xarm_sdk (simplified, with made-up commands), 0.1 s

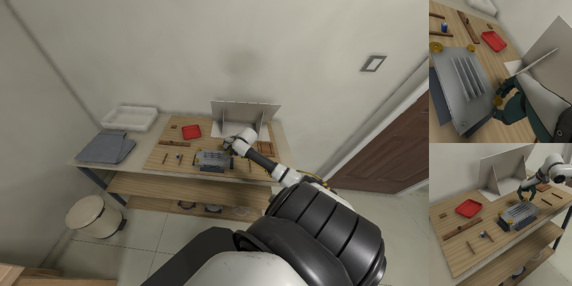R 432 -472 80, 0 0 -100, 98 -21 0, 31, tips 15 24 124, 23 70 126, 6 70 125, -10 40 66, -22 39 59. Base. Head -39 45. Camera 56 -57 719, 54 -44 -72, -63 -78 0
arm.set_servo_cartesian([431.5, -472.5, 79.9, 179.9, -0.1, 78.1])
arm.set_gripper_position(273)
arm.move_thumb(15.3, 24.1, 124.0)
arm.move_index(23.4, 69.8, 125.7)
arm.move_middle(5.9, 70.1, 125.1)
arm.move_ring(-9.7, 40.4, 65.6)
arm.move_little(-21.5, 38.8, 59.0)
base.move(0.0, 0.0, 0.0)
head.move(-39.0, 45.4)

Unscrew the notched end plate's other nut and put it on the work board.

arm.set_servo_cartesian([432.4, -471.9, 79.6, 180.0, 0.3, 52.1])
arm.set_gripper_position(276)
arm.move_thumb(15.1, 24.2, 124.0)
arm.move_index(23.4, 69.7, 125.7)
arm.move_middle(5.9, 69.9, 125.0)
arm.move_ring(-9.7, 40.1, 66.0)
arm.move_little(-21.4, 38.8, 59.1)
